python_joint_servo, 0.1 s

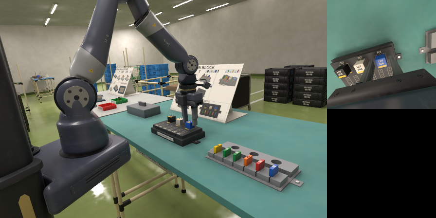R joints 36 35 101 0 43 -13, 382 -231 918, 0 0 -100, -39 -92 0, 42. Torso joints 535. Base. Camera -303 -529 1173, 83 50 -25, 50 -86 -9
arm.servo_j([0.624, 0.611, 1.770, -0.001, 0.755, -0.219])
arm.gripper.move(0.042)
torso.move(0.535)
base.move(0.000, 0.000, 0.000)

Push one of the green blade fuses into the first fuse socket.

arm.servo_j([0.641, 0.570, 1.763, -0.001, 0.802, -0.236])
arm.gripper.move(0.021)
